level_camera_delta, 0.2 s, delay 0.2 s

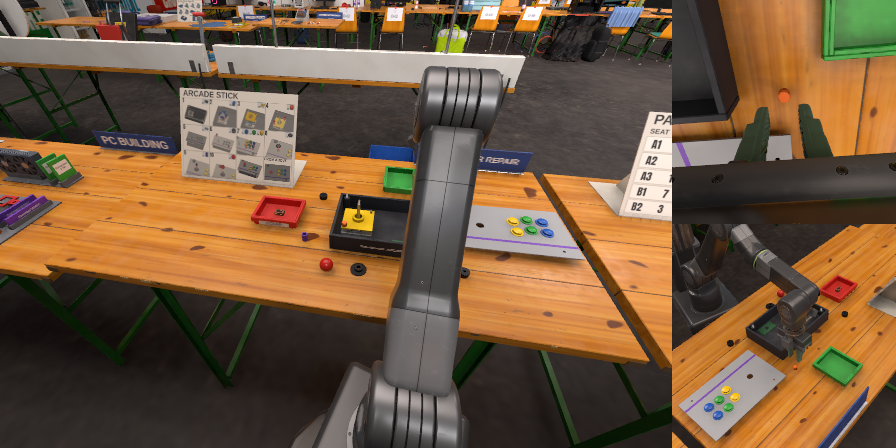R 297 498 721, 0 100 0, 17 0 98, 27. Base. Camera 569, 0 67 74, 100 0 0

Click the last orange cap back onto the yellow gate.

R502518500501500500500
